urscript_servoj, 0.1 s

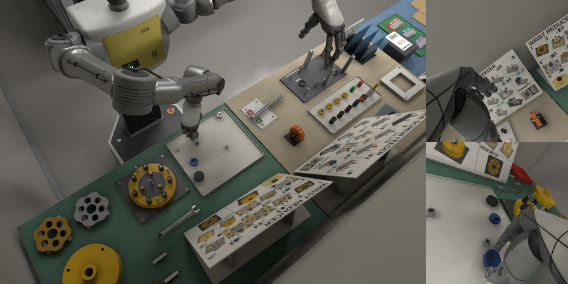R joints 113 16 -103 105 -91 89 -24, 449 28 35, 0 -1 -100, 66 -75 1, 16, tips 15 27 134, 17 72 136, 7 47 74, -11 44 66. L joints 80 83 -34 110 88 -98 46, 591 382 405, 0 0 -100, -100 0 0, 104, tips 9 10 133, 25 -112 135, 7 -113 135, -11 -113 131. Torso joints 646. Base. Camera 915 -279 1025, -35 31 -88, 60 80 4
servoj([1.9686, 0.2860, -1.8019, 1.8323, -1.5964, 1.5516, -0.4158]) # right
rq_move(215) # right
set_thumb([0.015, 0.027, 0.134]) # right
set_index([0.017, 0.072, 0.136]) # right
set_middle([0.007, 0.047, 0.074]) # right
set_ring([-0.011, 0.044, 0.066]) # right
servoj([1.3931, 1.4510, -0.5909, 1.9180, 1.5300, -1.7033, 0.7976]) # left
rq_move(0) # left
set_thumb([0.009, 0.010, 0.133]) # left
set_index([0.025, -0.112, 0.135]) # left
set_middle([0.007, -0.113, 0.135]) # left
set_ring([-0.011, -0.113, 0.131]) # left
set_torso([0.646])
set_base([0.000, 0.000, 0.0000])

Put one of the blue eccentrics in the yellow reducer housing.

servoj([1.9847, 0.3004, -1.7891, 1.8391, -1.5811, 1.5603, -0.4266]) # right
rq_move(251) # right
set_thumb([0.016, 0.034, 0.133]) # right
set_index([0.017, 0.067, 0.134]) # right
servoj([1.3930, 1.4515, -0.5906, 1.9189, 1.5304, -1.7033, 0.7982]) # left
set_base([0.000, 0.000, -0.0002])
